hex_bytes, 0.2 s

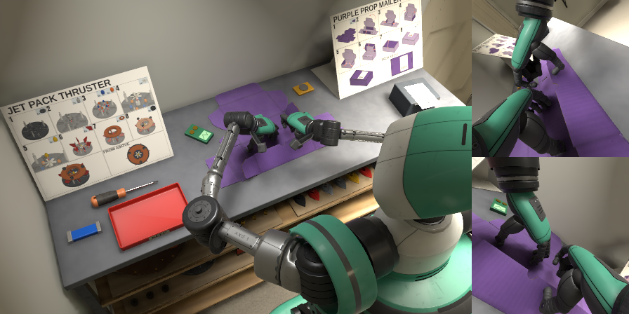R 186 996 861, -13 96 23, -46 -27 84, 30, tips 15 17 107, 16 80 109, 6 44 74, -10 40 66, -22 39 60. L 97 1019 848, -6 99 15, -83 3 -55, 75, tips 14 0 124, 19 -91 125, 4 -90 125, -12 -86 122, -27 -87 109. Base. Camera 1035, 1 79 61, 100 -1 0

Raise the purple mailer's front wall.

7FB81288A8397F77F7A7E7FE7E980F8008008008008008008008008008008008008008008008008008003AB8008008008008008008008008008008008008008008007FC7FF7FF
